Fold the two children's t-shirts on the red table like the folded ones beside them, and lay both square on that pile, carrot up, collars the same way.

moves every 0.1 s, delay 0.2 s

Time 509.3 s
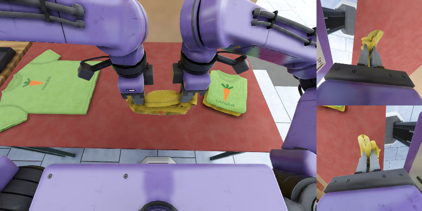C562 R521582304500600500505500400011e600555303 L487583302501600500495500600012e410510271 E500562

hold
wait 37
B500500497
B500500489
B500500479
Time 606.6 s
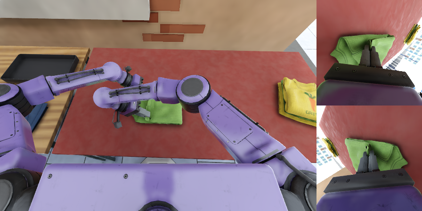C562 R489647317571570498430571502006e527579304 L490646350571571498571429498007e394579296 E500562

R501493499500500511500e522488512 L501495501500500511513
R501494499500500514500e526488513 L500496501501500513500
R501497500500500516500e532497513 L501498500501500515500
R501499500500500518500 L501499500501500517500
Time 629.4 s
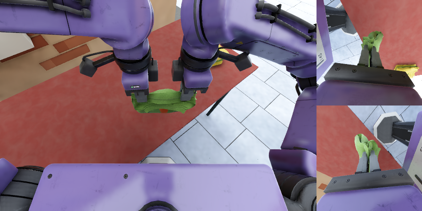C562 R520580303500600500506500400010e599555303 L489580302500600500493500600010e415507268 E500562

B500500411
B500500412
B500500413
B500500415
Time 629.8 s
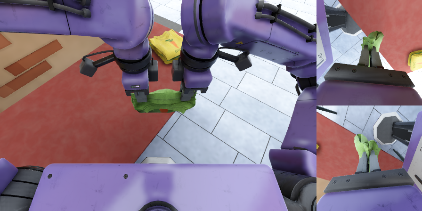C562 R520580303500600500506500400010e599555303 L489580302500600500493500600010e415507268 E500562

B500500418
B500500422
R500499500500501499500 B500500425
B500500429
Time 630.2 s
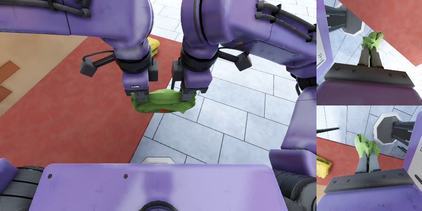C562 R520580303500600500506500400010e599555303 L489580302500600500493500600010e415507268 E500562

B500500433
R500500500500501500500 B500500438
B500500443
B500500449
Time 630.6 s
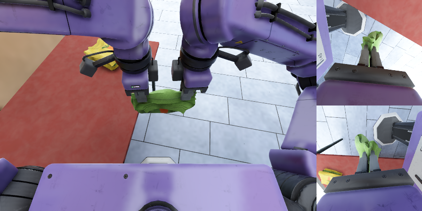C562 R520580304501600500506500400010e598555303 L489580302500600500493500600010e415507268 E500562

B500500455
R499500499 B500500461
B500500467
L499500500 B500500474
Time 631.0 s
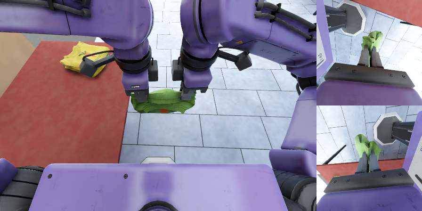C562 R520580304501600500505500400010e598555303 L489580302500600500493500600010e415507268 E500562

B500500480
B500500487
R499500500 L498500500
B504500499
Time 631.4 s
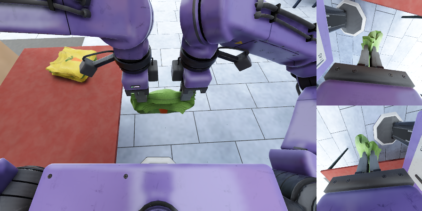C562 R520580303501600500505500400010e599555303 L489580302500600500493500600010e415507268 E500562

B511500500
B521500500
B531500501
B540500501
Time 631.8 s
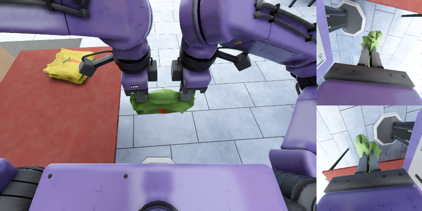C562 R520580304501600500505500400010e598555305 L489580302500600501493499600010e414507269 E500562

B548500500
R500500502 L500500501 B555500500
B562500500
B566500500
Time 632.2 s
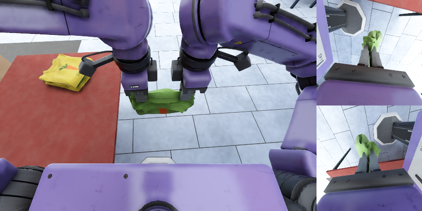C562 R520580304501600500505500400010e598555307 L489580302500600500493500600010e414507271 E500562

B570500500
B572500500
B573500500
B572500500
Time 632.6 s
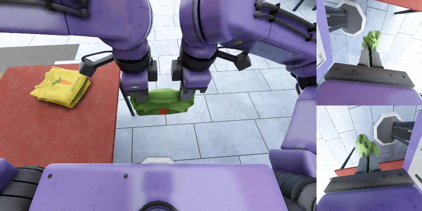C562 R520580304501600500505500400010e598555304 L489580302500600500493500600010e414507268 E500562

L500500500500502500500 B570500500
B566500499
B562500499
B556500500
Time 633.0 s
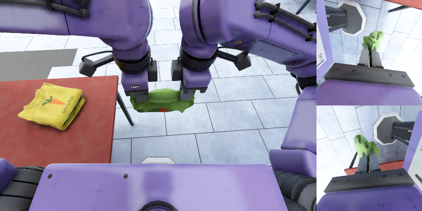C562 R520580304501600500505500400010e598555303 L489580302500600500493500600010e414507268 E500562

B549500500
B540500500
B532500500
B523500500
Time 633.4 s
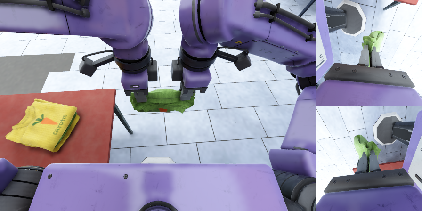C562 R520580303501600500505500400010e598555305 L489580302500600500494500600010e414507269 E500562

B513500500
B504500501
B502500507
B504500515
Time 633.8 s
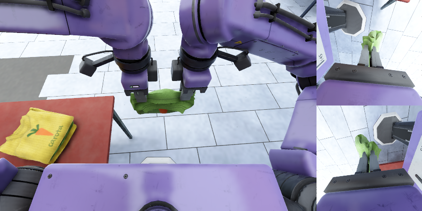C562 R520580303501600500505500400010e598555303 L489580302500600500494500600010e414507267 E500562

B507500525
B509500533
L498500502 B511500541
R499500500500500500500 B514500548
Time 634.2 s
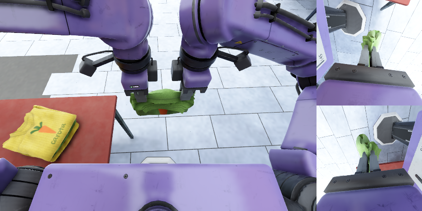C562 R520580304501600500505500400010e598555304 L489580302500600500494500600010e414507269 E500562

B516501555
L499500500500500500500 B518501562
R499500501 B519501568
R499500501 B521501572
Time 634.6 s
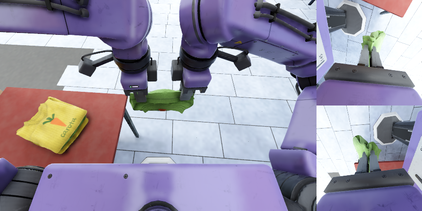C562 R520580304500600500505500400010e598555304 L489580302500600500494500600010e414507268 E500562

B522502577
B523502581
R499500500500499500500 B524502584
L499500499500499500500 B524502585
